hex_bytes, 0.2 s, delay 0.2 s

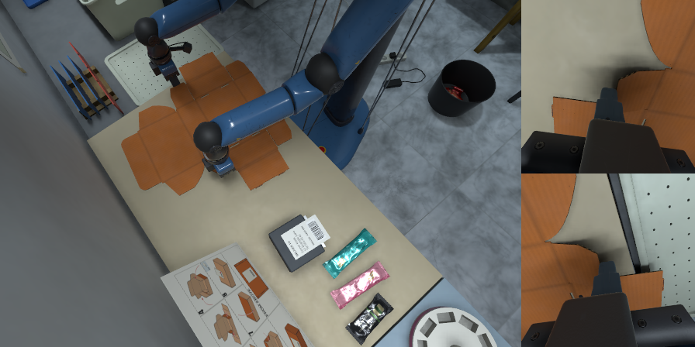R -349 814 636, -1 100 1, -50 -2 87, 0. L -152 814 296, 0 100 -1, -50 1 86, 0. Base. Camera 1617, -5 94 33, 100 5 0

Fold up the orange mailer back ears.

8046BA73F800800800FFF80794F747800800800FFF800800800
